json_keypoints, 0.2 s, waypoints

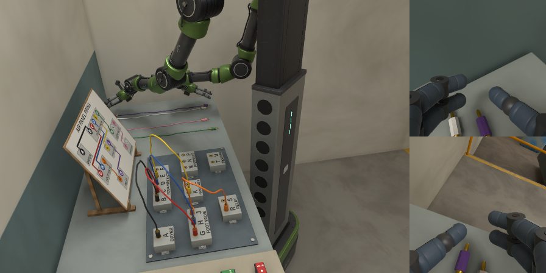R 389 -189 68, -59 -61 -53, -81 45 37, 23, tips 0 -20 145, 12 20 147, -12 19 147. L 786 178 68, 69 50 -53, 34 -86 -38, 23, tips 0 21 146, 12 -19 147, -12 -20 147. Base. Camera -582 1084 822, 52 -66 -54, -80 -59 -6
{"right": {"points": [459.0, -115.5, 131.9, 405.9, -198.6, 60.3, 371.2, -179.3, 76.3], "thumb": [0.0, -20.5, 145.1], "index": [11.5, 19.6, 146.5], "middle": [-11.5, 19.2, 146.6]}, "left": {"points": [703.3, 118.6, 131.6, 793.2, 159.7, 60.2, 778.8, 196.9, 76.4], "thumb": [0.0, 20.6, 145.6], "index": [11.5, -19.5, 146.6], "middle": [-11.5, -19.5, 147.0]}, "base": [0.0, 0.0, 0.000]}

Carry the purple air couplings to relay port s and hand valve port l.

{"right": {"points": [468.4, -107.0, 122.2, 415.0, -189.9, 50.5, 380.4, -170.4, 66.6], "thumb": [0.0, -20.7, 145.1], "index": [11.5, 19.5, 146.6], "middle": [-11.5, 18.8, 146.8]}, "left": {"points": [691.5, 114.7, 122.3, 781.1, 156.4, 50.9, 766.2, 193.7, 67.2], "thumb": [0.0, 21.0, 145.8], "index": [11.5, -20.3, 147.0], "middle": [-11.5, -20.1, 146.9]}}
